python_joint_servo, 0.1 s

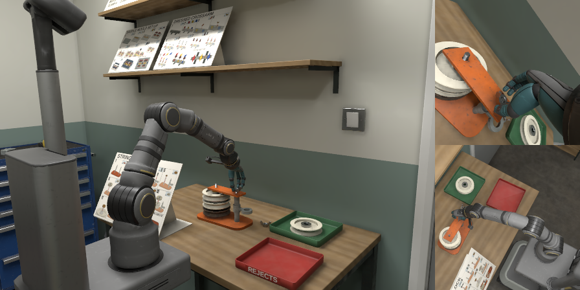R joints -18 28 -13 93 18 23 -16, 593 86 157, 0 0 -100, 99 16 0, 34, tips 13 16 105, 18 62 106, 3 62 105. Torso joints 559. Base. Camera -411 -765 574, 71 68 -18, 68 -73 -2
arm.servo_j([-0.308, 0.492, -0.228, 1.631, 0.315, 0.398, -0.274])
arm.gripper.move(0.034)
arm.move_thumb(0.013, 0.016, 0.105)
arm.move_index(0.018, 0.062, 0.106)
arm.move_middle(0.003, 0.062, 0.105)
torso.move(0.559)
base.move(0.000, 0.000, 0.000)

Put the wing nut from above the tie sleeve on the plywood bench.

arm.servo_j([-0.304, 0.500, -0.222, 1.636, 0.320, 0.385, -0.279])
arm.move_index(0.018, 0.063, 0.106)
arm.move_middle(0.003, 0.062, 0.106)
